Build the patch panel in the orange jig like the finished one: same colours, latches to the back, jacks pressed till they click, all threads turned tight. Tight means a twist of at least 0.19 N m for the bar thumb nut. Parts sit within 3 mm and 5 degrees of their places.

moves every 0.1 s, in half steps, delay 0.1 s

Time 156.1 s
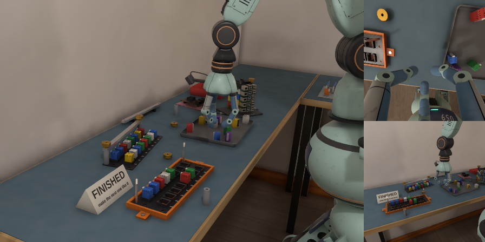C520 R531595516499600499574501567028t500478646i519511646m481511646e574457512

R546502618502522498500
R541512605502520498500
R534524588502516498500
R524536560502512500500
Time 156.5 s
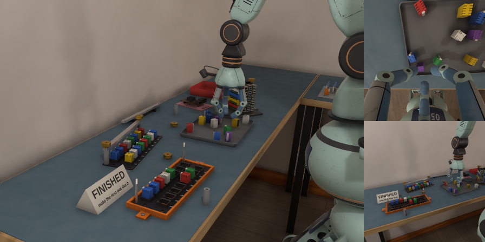C520 R540596540500600499584501554028t500478646i519511646m481511646e578457521

R512540532502510500500
R504526513
hold
R500500500
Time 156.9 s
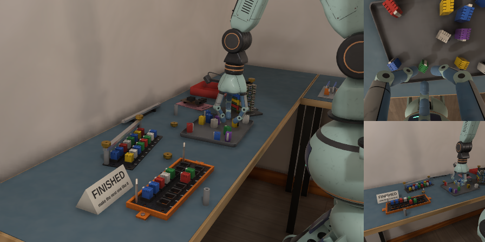C520 R543603546500600500587500549028t500478646i519511646m481511646e574461528

hold
R500504500
R500514498
R498524498500498500500
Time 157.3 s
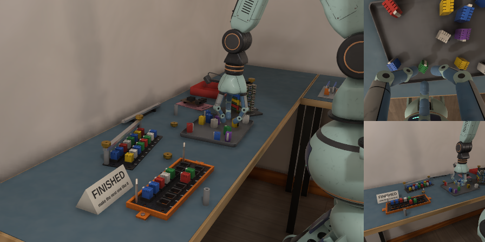C520 R543603546500600500587500549028t500478646i519511646m481511646e574461528

R498530498
R500528500
R500522500
R500516500t500505500i496498500m504498500
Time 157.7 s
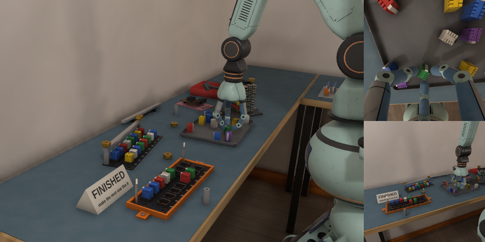C520 R543609546500600500586500550028t500478646i519511646m481511646e570465530

hold
Rt500505500i496498500m504498500
R500500500t500505500i496498500m504497500
Rt500501500i499499500m501499500
Rt500503498i495497497m505497497
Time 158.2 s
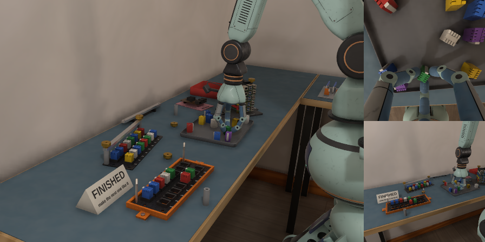C520 R543611545500600500586500550019t500484647i516509647m485509647e568466531

Rt500506496i491495495m509495495
Rt500507496i490494495m509494495
R500496500i491495496m509495496
R500476500
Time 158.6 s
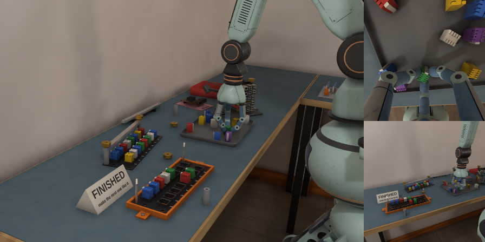C520 R543611545500600500586500550018t500484646i515509646m485508646e568466531

R500450498
R496428485500496500500
R488420468500490500500
R473436435500486498500
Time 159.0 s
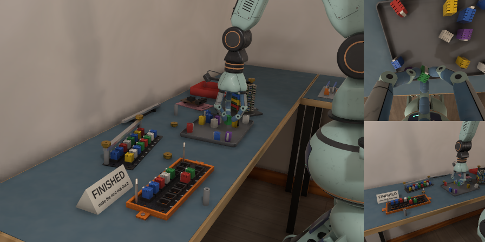C520 R542599543499600500585500552017t500484646i515509646m486508646e575460526

R459462403498482498500
R454484388498480500500
R452496384498480500500
R452502384498480500500
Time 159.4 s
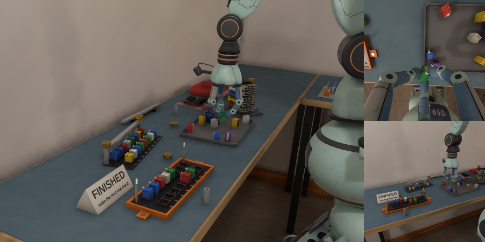C520 R534591523500600501578499563017t500484646i515509646m486508646e580455516

R450502382498480500500
R452502384498480500500
R452502384498480502500
R452502384498480502500
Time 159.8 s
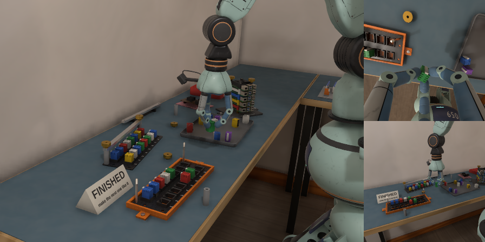C520 R523591498501600501567499574017t500484646i515509646m486508646e574457507

R452502382498480500500
R452502382498480500500
R452504384498480500500
R454506386498480500500
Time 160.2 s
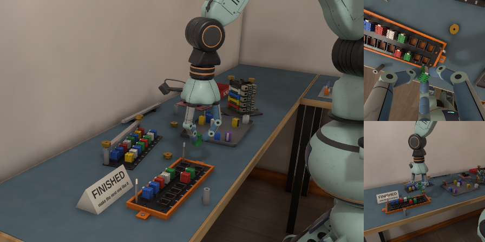C520 R513591473500600501555499583017t500484646i515509646m486508646e566462496

R457514395498480502500
R470538427498484502500
R483562461498490500500
R492566487
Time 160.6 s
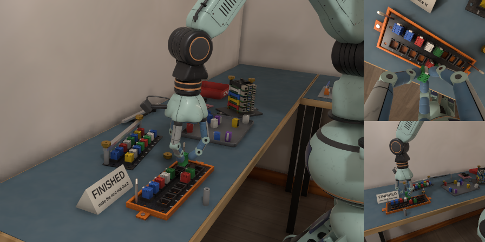C520 R505597454500600501544499590017t500484646i515508646m486508646e558470484

R498554498
R500530500
hold
hold
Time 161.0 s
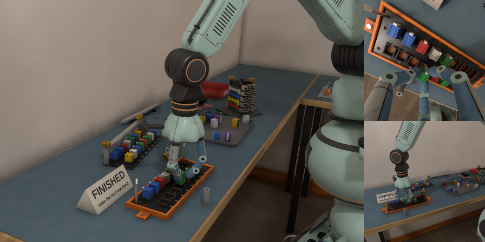C520 R504606453501600500543499590017t500484646i515508646m486508646e552477481

hold
R500504502500502500500
R502508502500504500500
R502512500
R500514500
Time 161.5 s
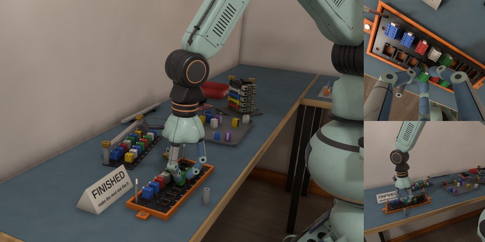C520 R505607454500600500545500589017t500484646i515508646m486508646e552477481

R498512500
R500510500
R500510500
hold
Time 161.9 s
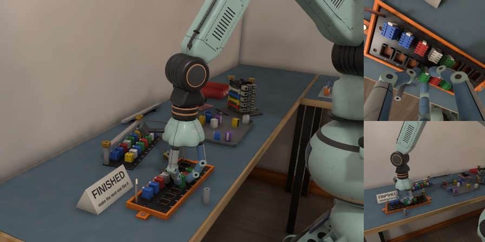C520 R505609453500600500545500589017t500485645i515509646m486509646e551478481

Rt500505498i490495495m509495495
hold
Rt500503499i493496496m507496496
R500504500t500501500i498499499m503499499
R500502500t500499500i501500500m499500500
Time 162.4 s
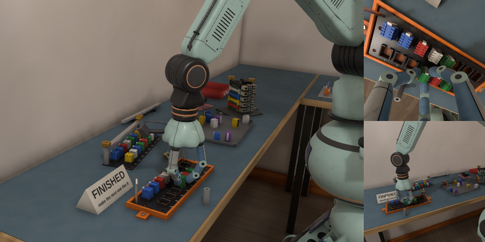C520 R505610454500600500545500589018t500485645i515509646m486509646e551479481

Rt500497500i503501501m497501501
R500498500i502501500m498501500
R500482500
R500468500t500499500m499501500
R500470498500498502500t500498500m499501500
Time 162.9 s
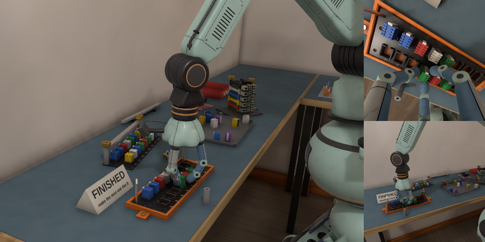C520 R505608453500600500545500589023t500482646i518510646m483510646e552478481

R500482498t500503501i497498500m503498500
R498494498500498500500t500503501
Ri496498501
R500502500t500504500i496498500m504498500
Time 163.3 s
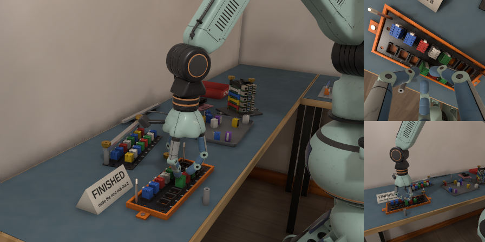C520 R504604453500600500544500590020t500483646i516509646m484509646e554475482

Rt500505500i496498500m503498500
Ri495497500m504498500
Rt500505500i496498500m504498500
R500502500t500505500i496498500m504498500
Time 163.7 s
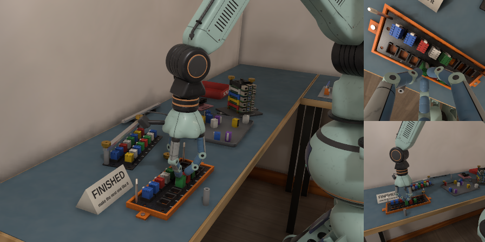C520 R504604453500600500544500590010t500488647i512507647m488507646e554475482

R500506500t500505500i495497500m504497500
R500516500t500505500m504497500
R500524500i495497500m504497500
R502526500t500502500i498499500m503499500
